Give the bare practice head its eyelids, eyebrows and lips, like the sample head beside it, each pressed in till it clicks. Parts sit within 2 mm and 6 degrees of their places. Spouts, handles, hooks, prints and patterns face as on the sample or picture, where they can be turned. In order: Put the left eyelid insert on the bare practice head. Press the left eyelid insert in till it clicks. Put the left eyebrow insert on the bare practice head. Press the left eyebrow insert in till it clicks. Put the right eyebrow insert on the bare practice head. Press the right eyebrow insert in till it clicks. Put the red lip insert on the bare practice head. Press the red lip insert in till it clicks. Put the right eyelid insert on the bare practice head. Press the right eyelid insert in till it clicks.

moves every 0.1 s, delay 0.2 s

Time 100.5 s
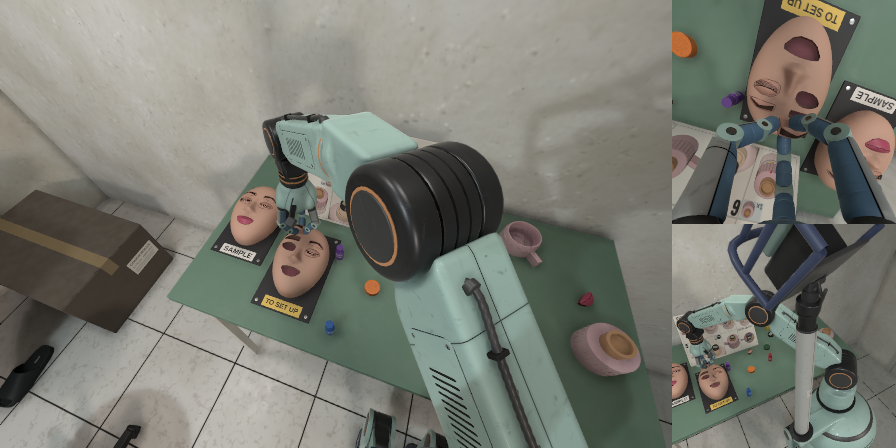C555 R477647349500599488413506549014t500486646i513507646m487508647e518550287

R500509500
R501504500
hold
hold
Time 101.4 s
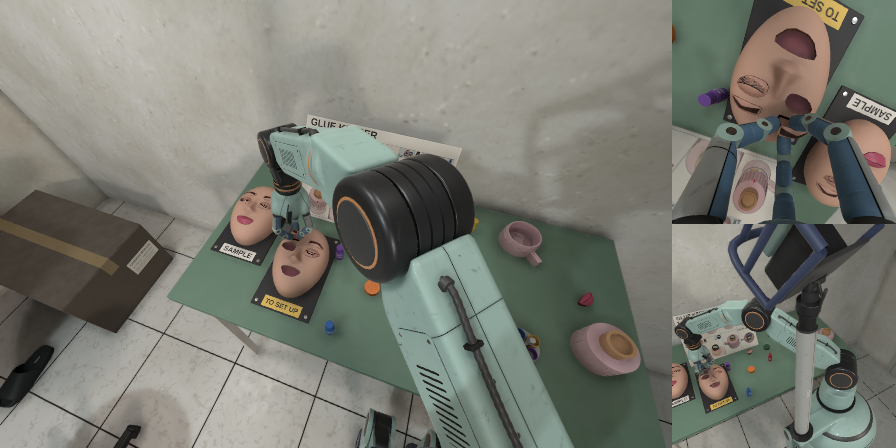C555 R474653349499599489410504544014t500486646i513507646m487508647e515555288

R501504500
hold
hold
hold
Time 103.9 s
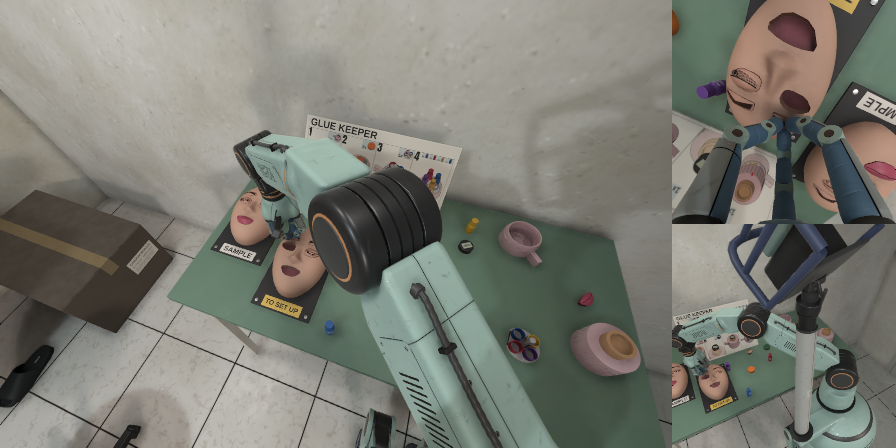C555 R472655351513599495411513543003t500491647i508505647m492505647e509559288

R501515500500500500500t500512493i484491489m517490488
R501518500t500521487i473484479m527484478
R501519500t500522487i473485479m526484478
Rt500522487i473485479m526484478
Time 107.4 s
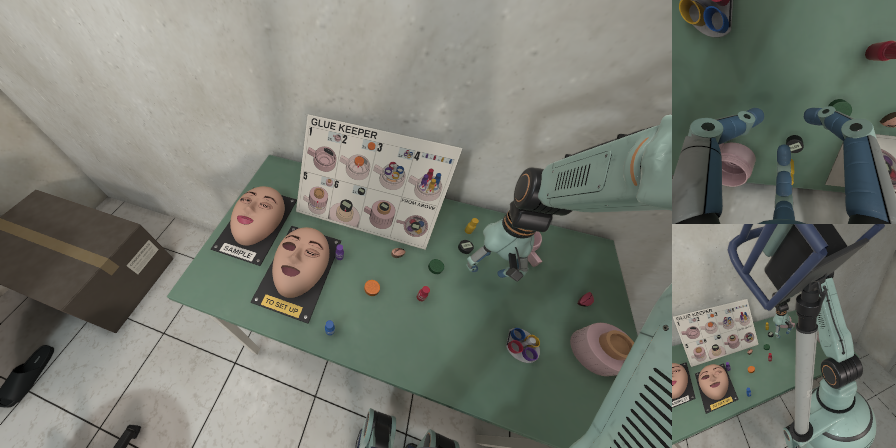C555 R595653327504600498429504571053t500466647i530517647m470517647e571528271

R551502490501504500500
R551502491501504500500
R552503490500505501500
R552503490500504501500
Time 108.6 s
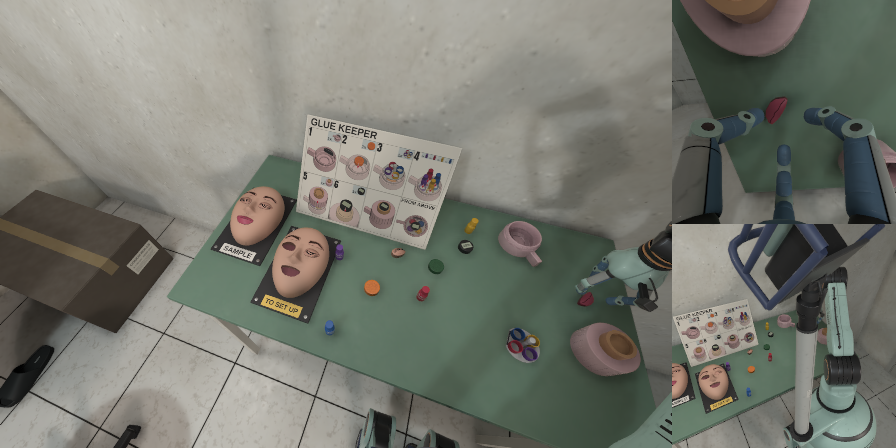C555 R659663314500600499443500582053t500466647i530517647m470517647e605549270

R499504500
hold
hold
R500511499t500506500i495497500m505497500
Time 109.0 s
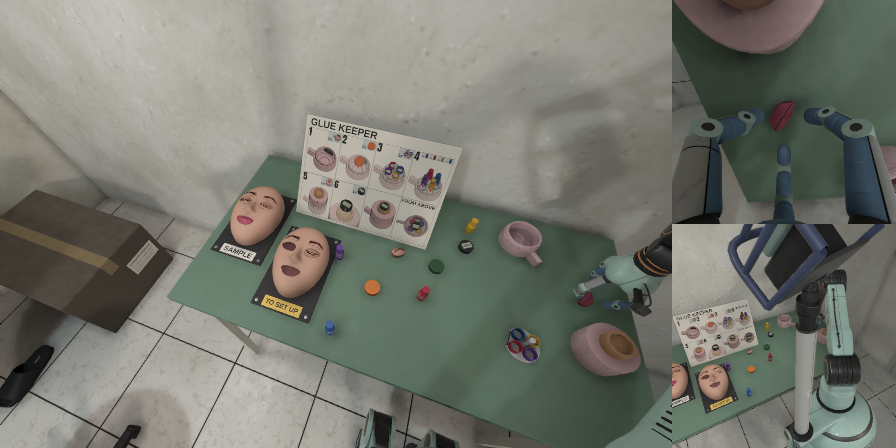C555 R660667314500600500443500582053t500466647i530517647m470517647e607551270

R500521499t500512500i490494500m510494500
R500517500500499500500t500512500i490494500m510494500
R500507500t500502499i497498499m503499499
Rt500505498i493496497m507496497
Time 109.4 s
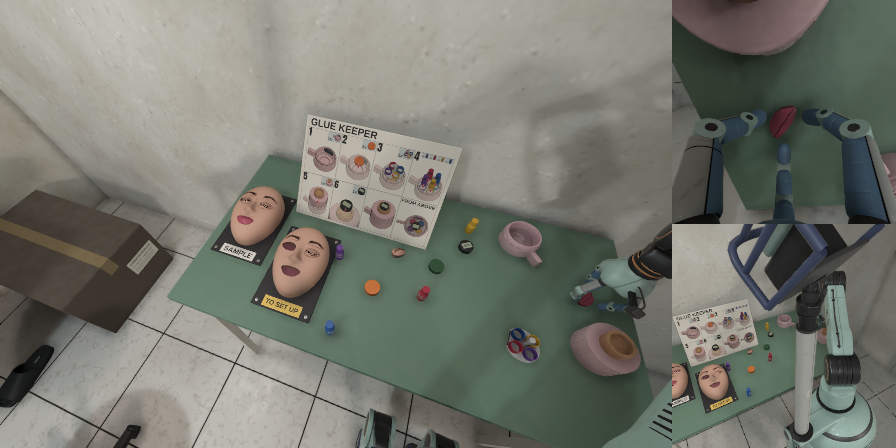C555 R660672314500600500443500582044t500471647i526515647m474515647e608554271

Rt500505498i493496497m508496497
R500501500i493496498m507496498
hold
hold
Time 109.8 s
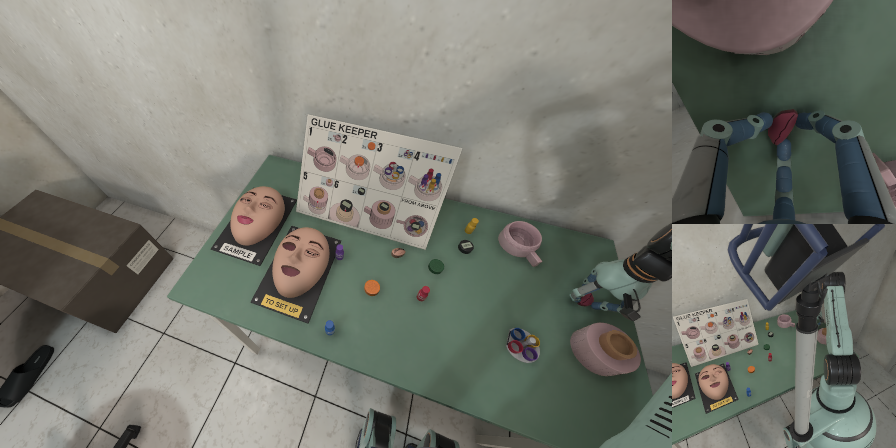C555 R660674314500600500443500582031t500477646i520512645m480512645e609555272

hold
R495489499
R486477497501501500500
R470475493501504500500
R456480490500506500500
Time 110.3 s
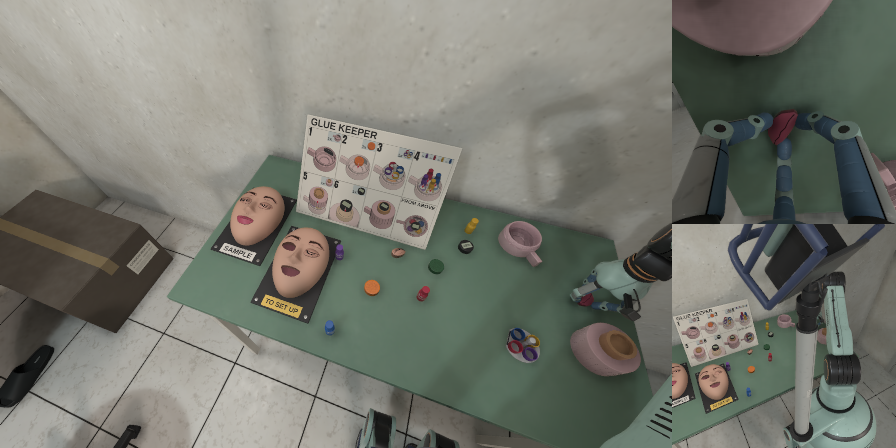C555 R659672314500600500443501582029t500477646i518511646m481511645e607553271

R449484489500508500500
R446488489501508501500
R446491490501508501500
R447493492500508500500
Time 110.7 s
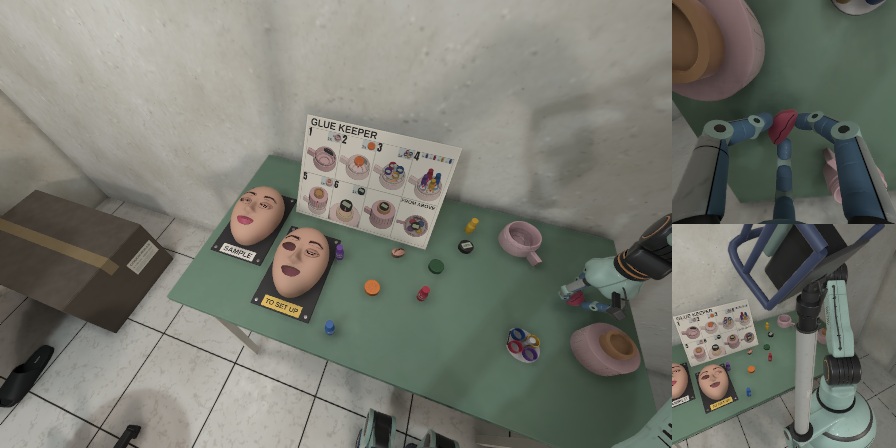C555 R642663310501600501450500586028t500477646i518511646m481511645e597539268

R446494493500508500500
R446494494500508501500
R446494495500508501500i496496498m504496498
R445494496501508501500
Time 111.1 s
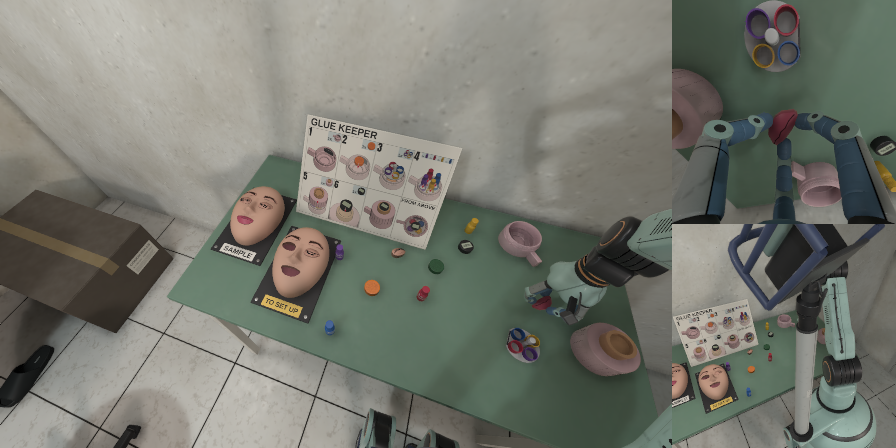C555 R618659306502600502461498592028t500477646i518511646m481511645e583528264

R445493497501507501500
R445493498501508501500
R445493499501508501500
R445494501501508501500
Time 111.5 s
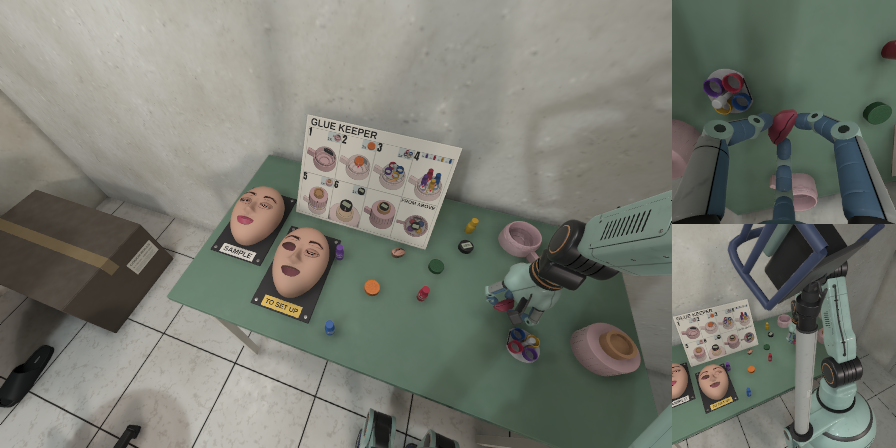C555 R594657305501600503472497596029t500477646i519511646m481511645e571521261

R446494502500508501500
R447494503500508501500
R445494504501508501500
R445493506501508501500
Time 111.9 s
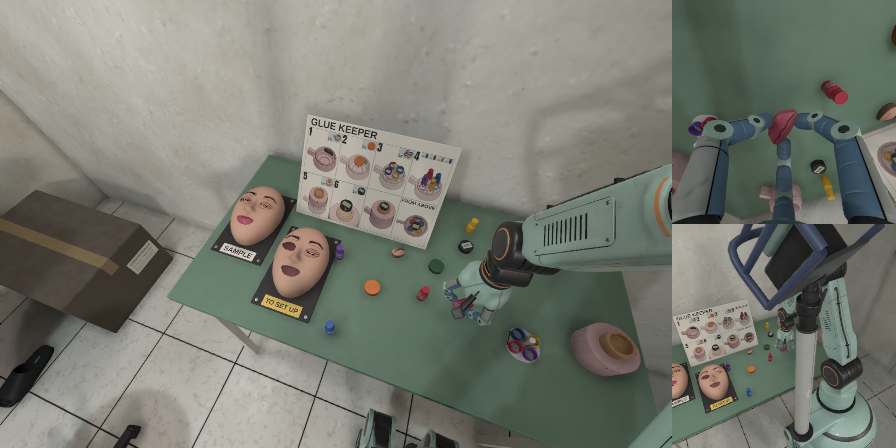C555 R569654305502600505484496599029t500477646i519511646m481511645e561517257

R445493507501508501500
R446494508501508501500
R445494510501508501500
R446494511501508501500
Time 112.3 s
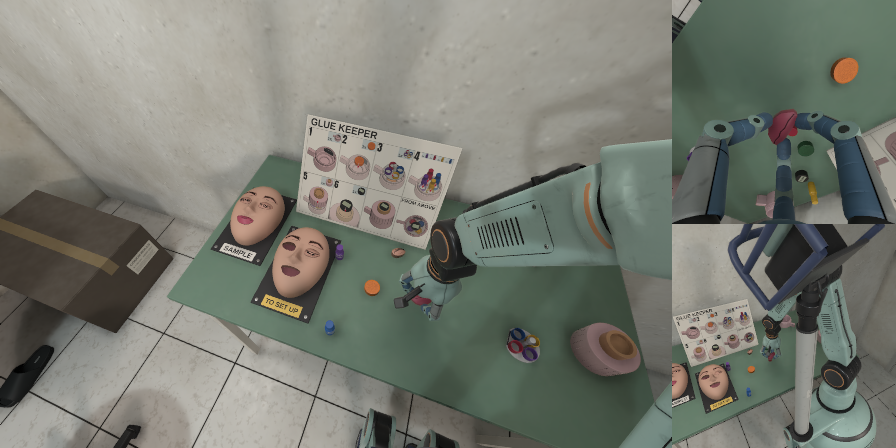C555 R545651307502600506496494600029t500477646i519511646m481511645e552516256

R446494512501508501500
R447494512501507501500
R447494513501507501500
R447495514501508501500
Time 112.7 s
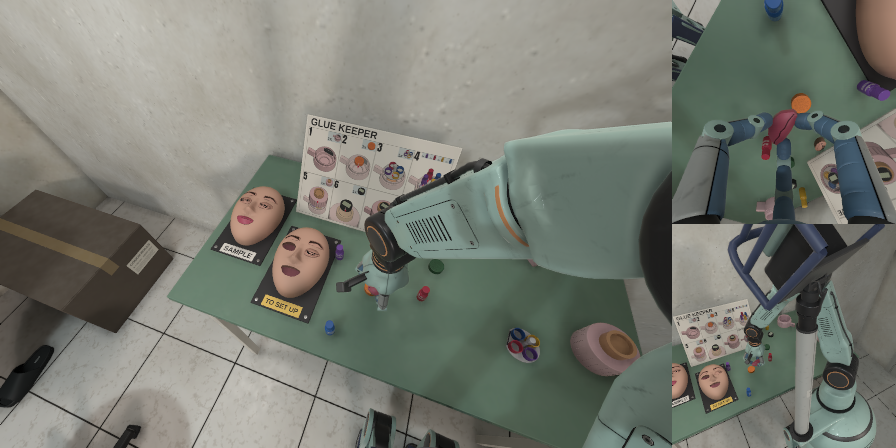C555 R521648311503600507509493599029t500477646i519511646m481511645e542517258

R447495516501508502500
R448496516501508502500
R449499517501508501500
R449503518502508501500
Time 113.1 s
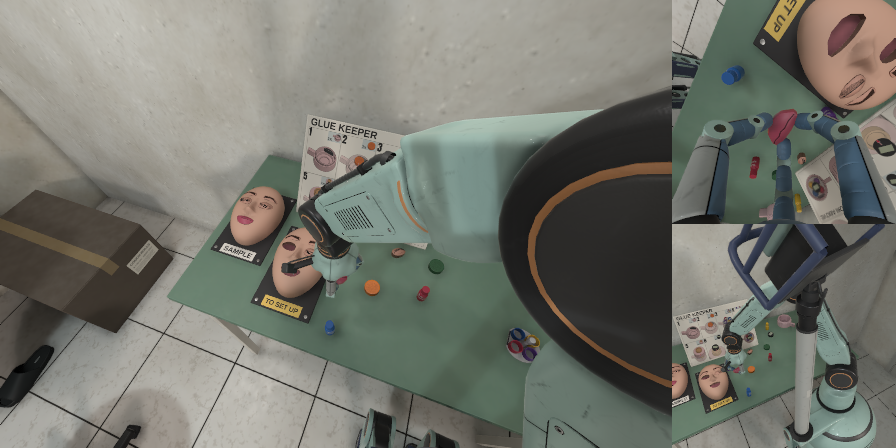C555 R497646317502600508521492597029t500477646i519511646m481511645e532521263

R458511515502506501500
R468518511501505501500
R484519507
R495515503
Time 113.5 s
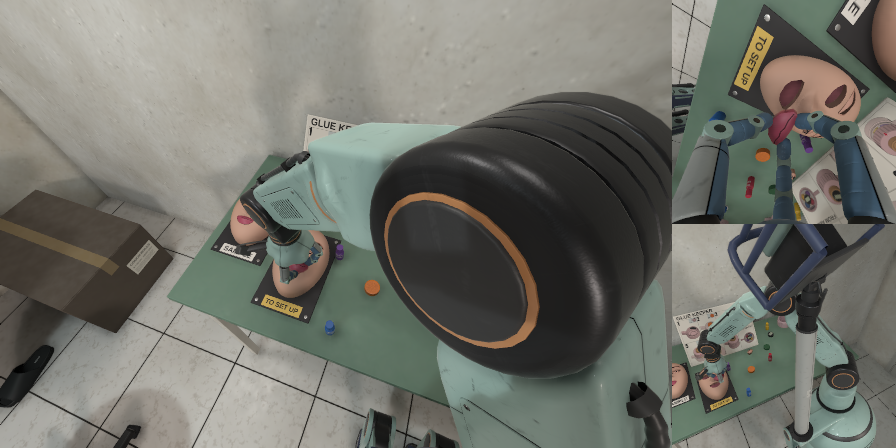C555 R476647324503600509532490594029t500477646i519511646m481511645e520530269

R500508500
R501504499t500506498i497496498m503496499
hold
hold
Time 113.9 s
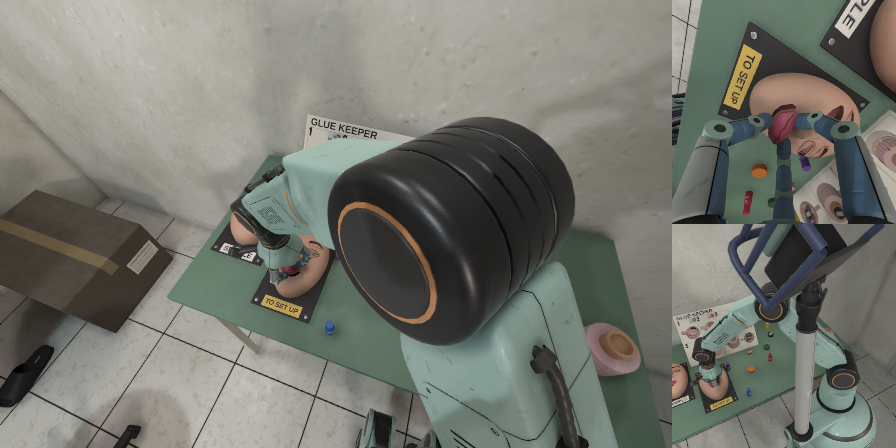C555 R472654326502600510534490594029t500477646i519511646m481511645e515535272

hold
R500502501
R500505502499500501500
R500506502
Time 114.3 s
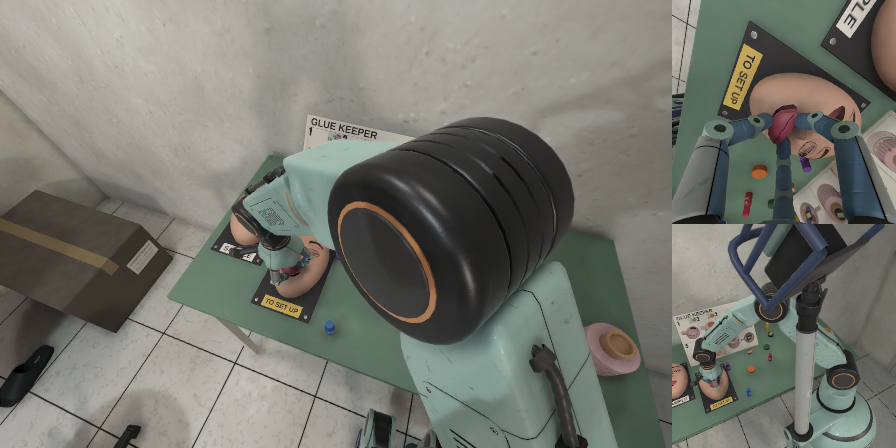C555 R472654326502600510534490594029t500477646i519511645m481511646e515535272

R501504501
R501502500
hold
hold
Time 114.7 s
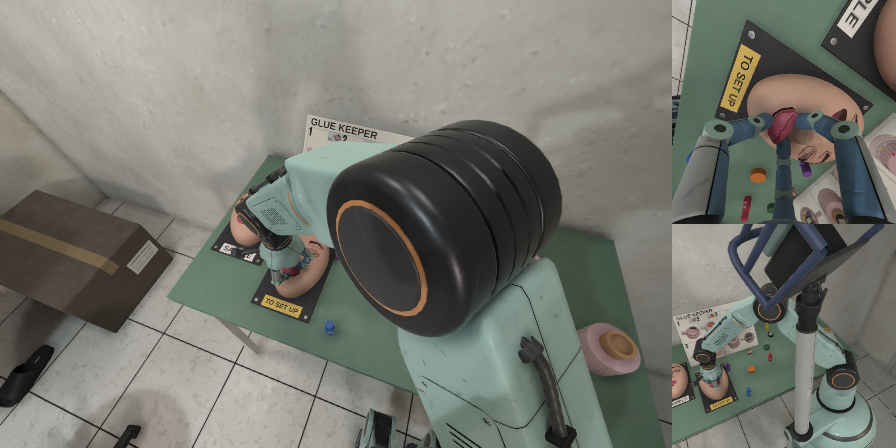C555 R472656327501600509534491594029t500477646i519511645m481511646e515536273

R500501500t500504499i498497499m503497499
Rt500501500i499499500m501499500
Rt500499500i501501500m499501500
R500500500t500498500i502501500m497501500
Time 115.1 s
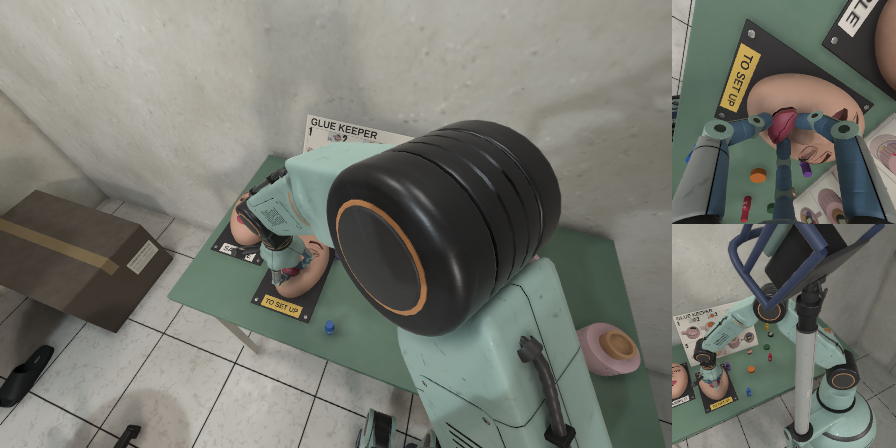C555 R472656327501600509534491594029t500477646i519510646m481511646e515536273

hold
R500498500m498501500
R499490499499500500500
R499484499498500500500i501501500m499501500
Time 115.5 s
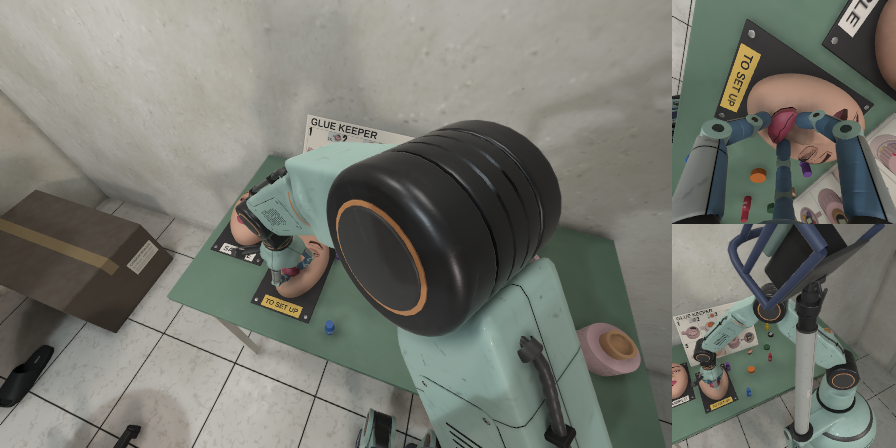C555 R472656327501600509534491594033t500474647i521512646m479511646e515536273

R499489499t500499500i502501501
R500496500m499501501
Ri502501501
hold
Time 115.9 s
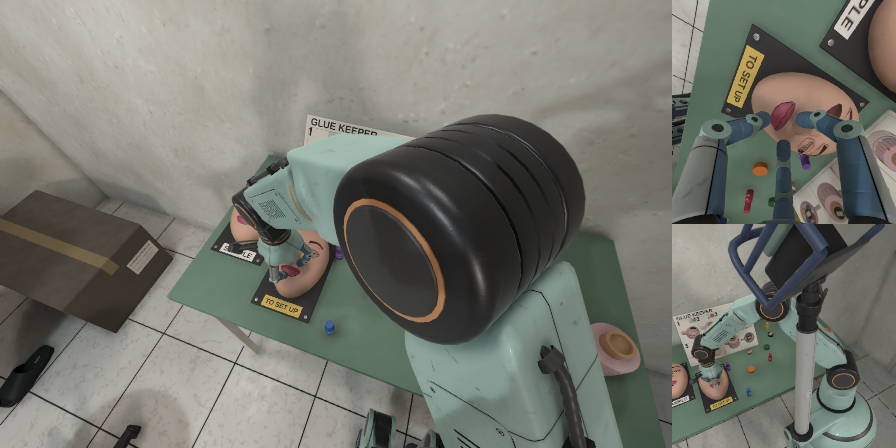C555 R472651326501600507534493594035t500474647i522512646m478512646e516534272

Rt500505500i496498500m504498500
R500501500499500500500m505498500
R500502500t500505500i495498500m505498500
R500503500t500505500i495498500m505497500
R500502499t500505500i495498500m505497500
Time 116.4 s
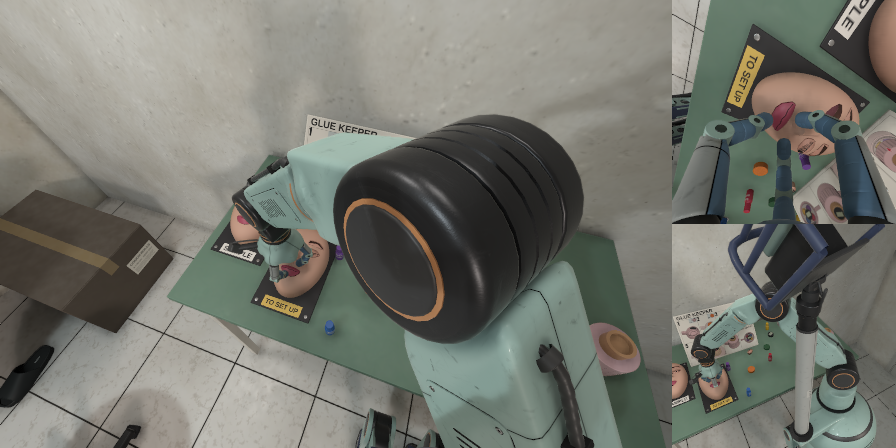C555 R472652326501600507534493594031t500477647i520511647m479512647e516534272

R500502499499500500500t500505500i495497500m505497500
Rt500505500i495497500m505497500
R500502500499500500500t500505500i495497500m505497500
R500502499t500505500i495497500m505497500
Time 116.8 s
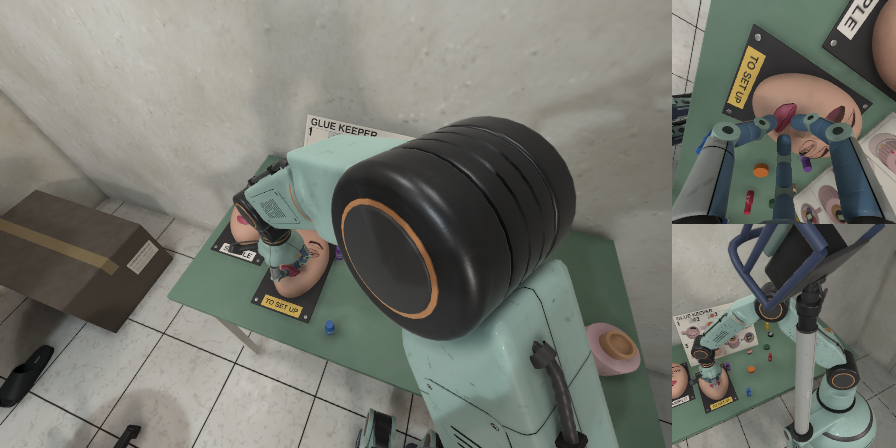C555 R472653326501600505534494594018t500483647i514509647m486508647e516535273

R500502499499500500500t500505500i495497500m505497500
R500502500t500505500i495497500m505497500
R500505500t500505500i495497500m505497500
R500508500t500505500i495497499m505497499
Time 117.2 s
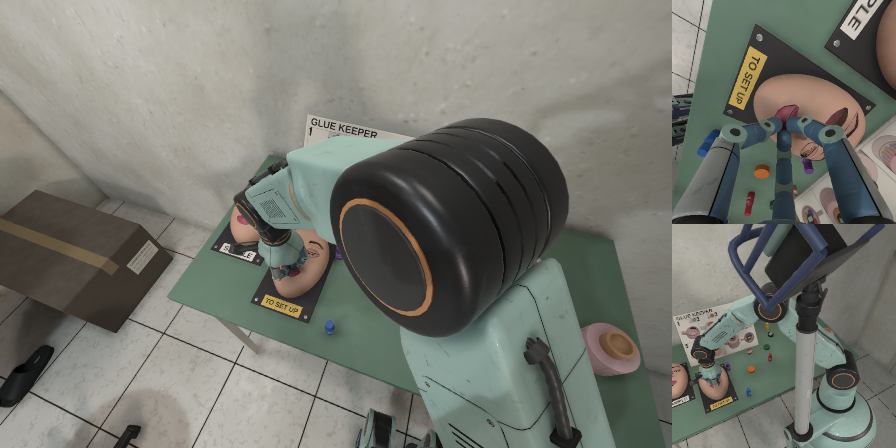C555 R472654326501600504534496594005t500490647i509506647m491505647e516535273

R500510499t500503499i496497498m505497498
R500514499t500504498i494496497m507497497
R500517499t500505498i493497497m507497497
R500519499t500505498
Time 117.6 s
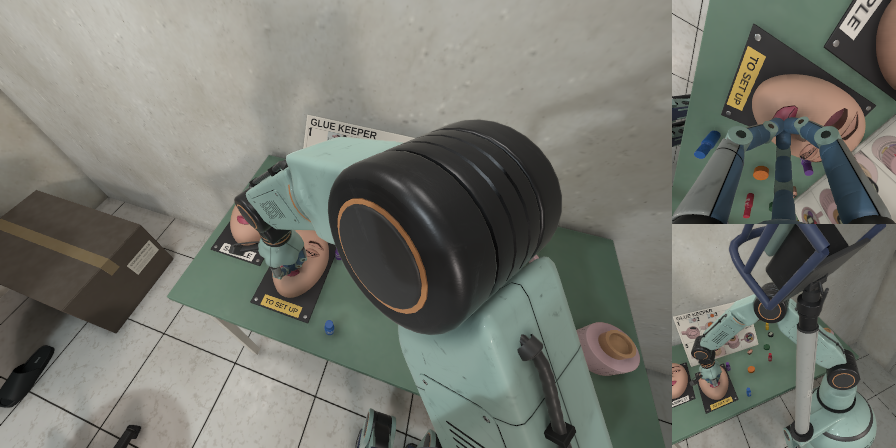C555 R471654326501600505534495594000t500492647i507503647m493503647e515536274

R499518498
hold
hold
R499505498t500504498i494498498
R501491499498501499500t500497499i500501499m501501499
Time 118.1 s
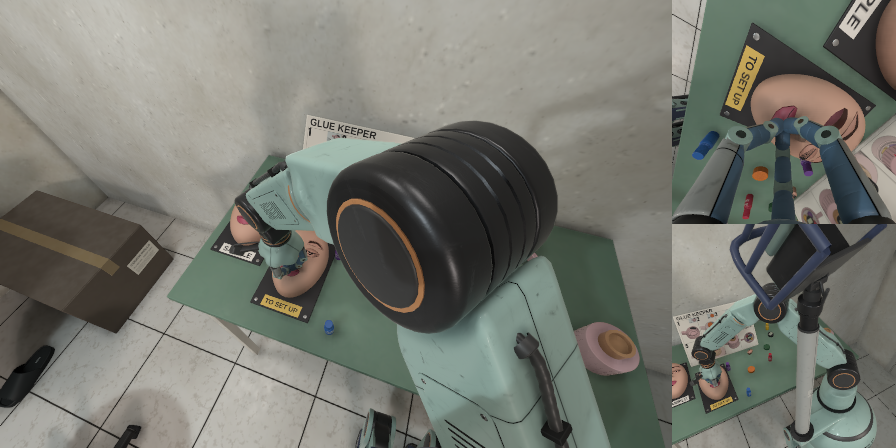C555 R471655327501600505534495594000t500492647i507503646m492503647e514537274

R509475502500505500500t500486500i512507500m488507500
R520464506501510501500t500477500i521512500m480512500
R534474509501512501500t500480500m480512500
R542489512501512501500t500487500
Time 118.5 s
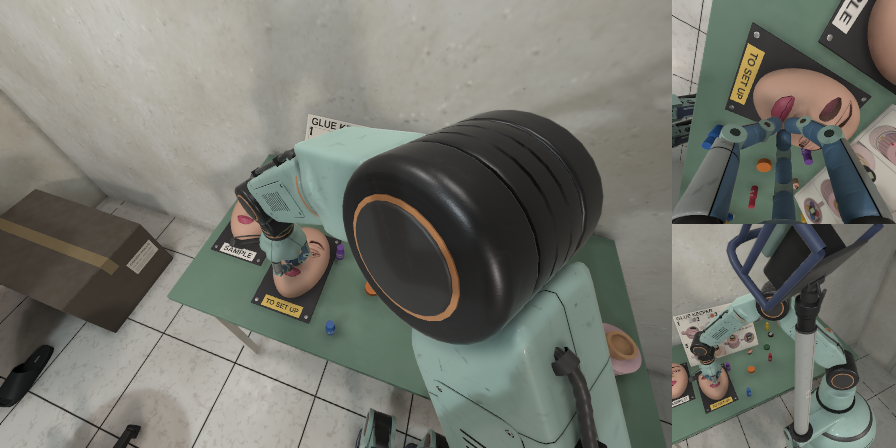C555 R475647327501600505539495592011t500485647i511506646m489506647e518533272

R545502513501511501500
R546508514501511501500t500498500
R547512514501512501500
R545514513501511500500
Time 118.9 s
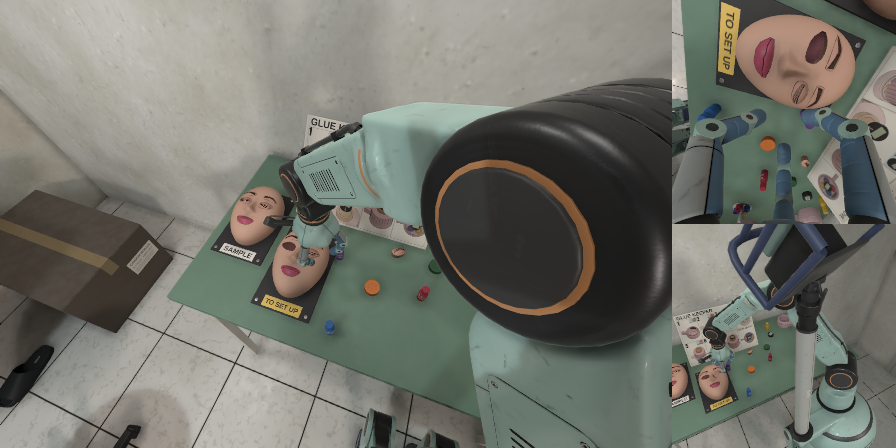C555 R493644332500600506555495583048t500468647i527516647m472516647e528528270

R545515513501511500500
R545516513502512501500
R545515513502512501500
R545515513501511501500
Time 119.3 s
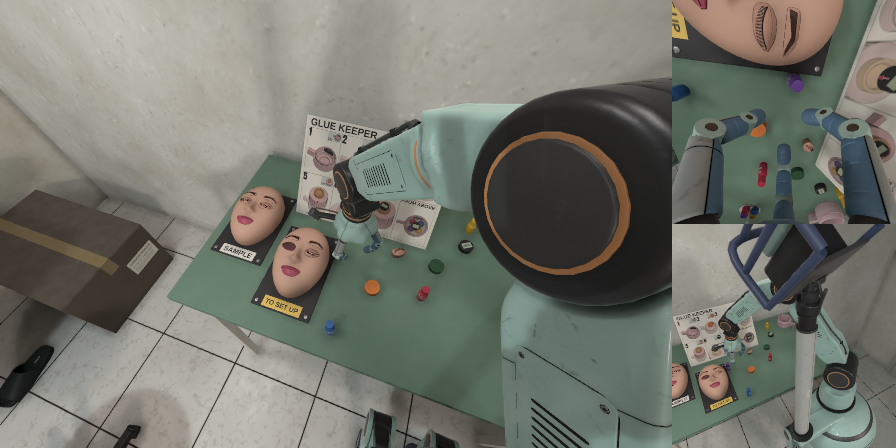C555 R513650338500600507569495573049t500468647i527516647m472516647e536528273

R544517512501511501500
R543518512501511501500
R537518511501510500500
R530519509501508500500
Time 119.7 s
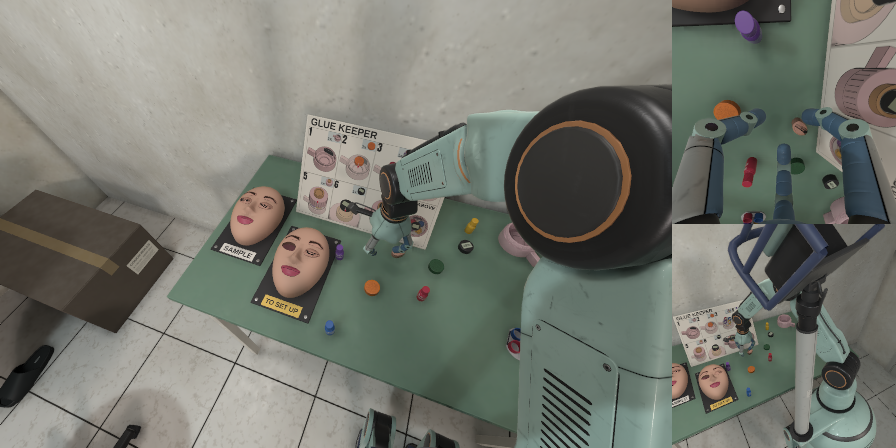C555 R533657343499600509580495559049t500468647i528516647m472516647e545532278

R517517505501505500500
R505514501
R500509500
R499504500
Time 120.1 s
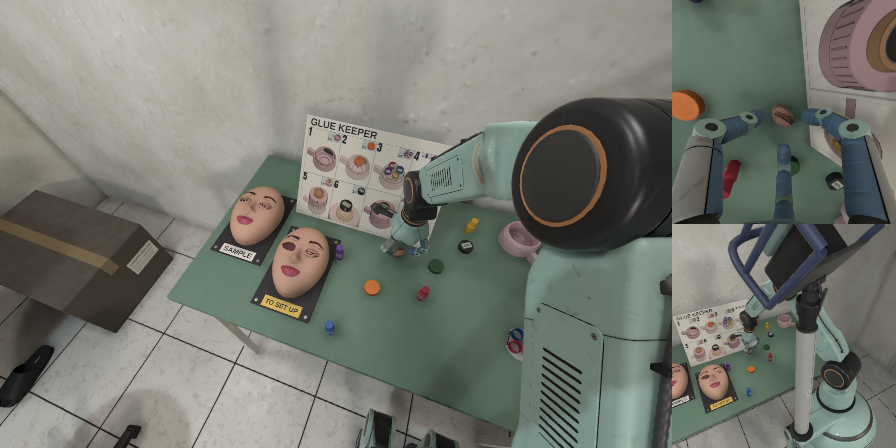C555 R544665347499599510586496551049t500468647i528516647m472516647e550537283

hold
hold
R499511498t500507500i494496500m505497500
R499520498500499500500t500513500i489493500m511494500
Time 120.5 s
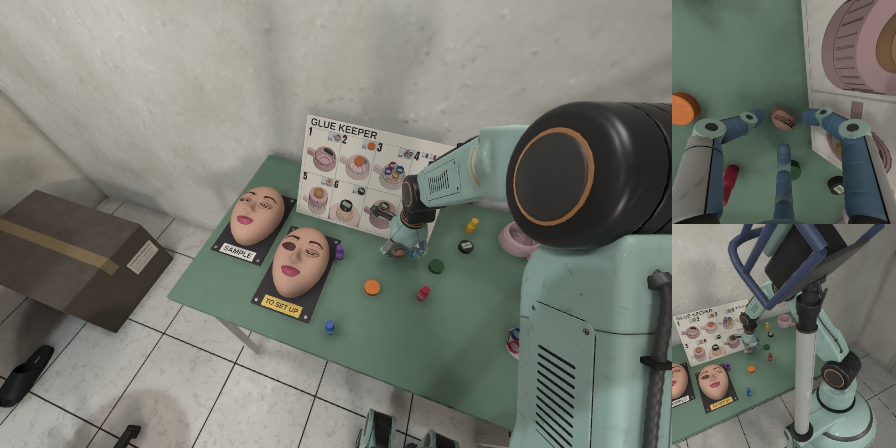C555 R544666347500599510586495551049t500468647i528516647m472516647e550538285

R500516499t500513500
R500507500t500506500i494497500m506497500
R500502500t500503499i496498499m505497499
Rt500504498i494497497m504498498
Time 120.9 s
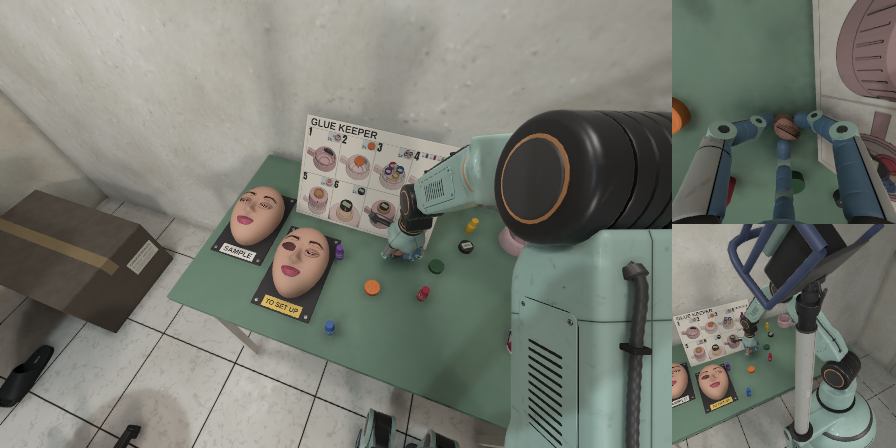C555 R544673346500599510586495551027t500480647i519510647m480511647e550541287

Rt500507497i491495496m507496497
R500501500t500506498i492495496
hold
hold
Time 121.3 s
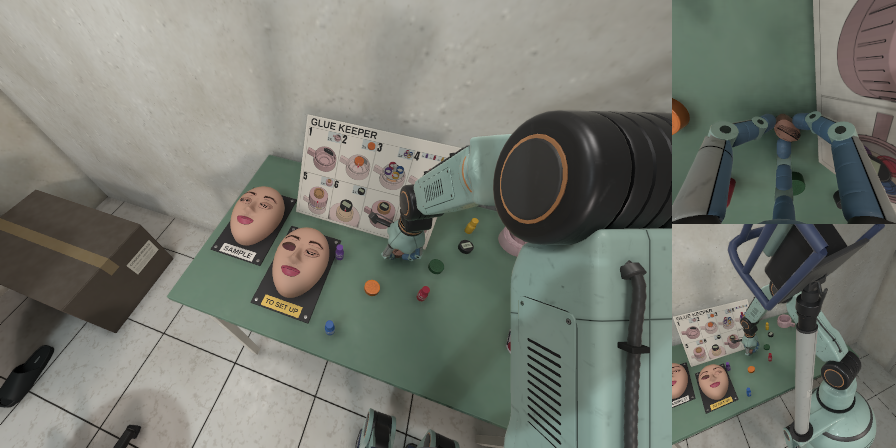C555 R543673346499599510586495551024t500481646i517510647m481511646e550541287

R498492500
R494483501500498500500
R485479504499486498500
R476479506497474496500
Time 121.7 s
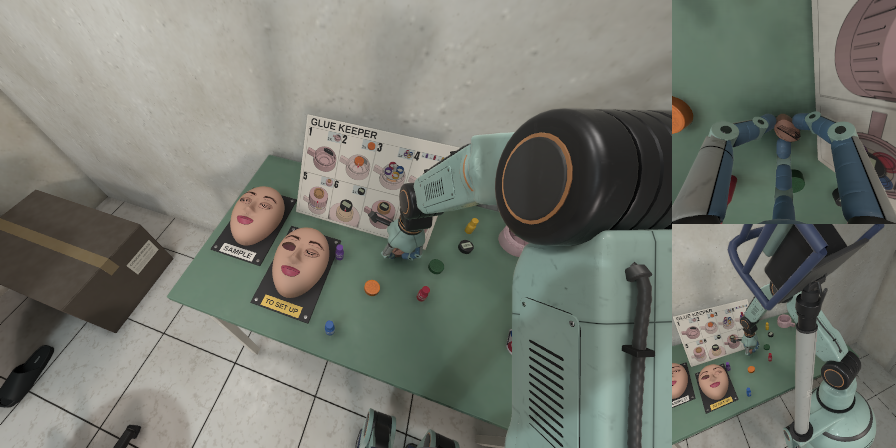C555 R543671346499599510586495551024t500481647i517510647m481510646e550541287

R470483507496469496500
R468486507496467496500
R467488506496467497500
R466489505496468498500
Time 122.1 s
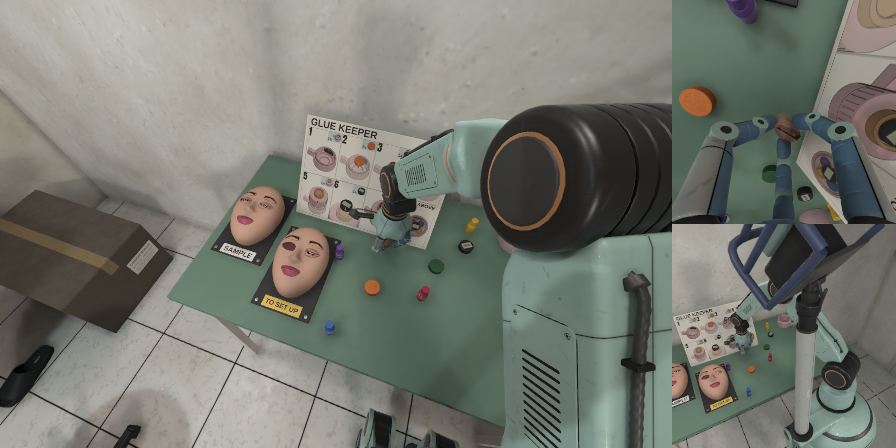C555 R534663348501600507564494576024t500481647i517510647m481510646e545538285

R465490503495468498500
R465491502495468498500
R466492502495468499500
R466493501495468499500
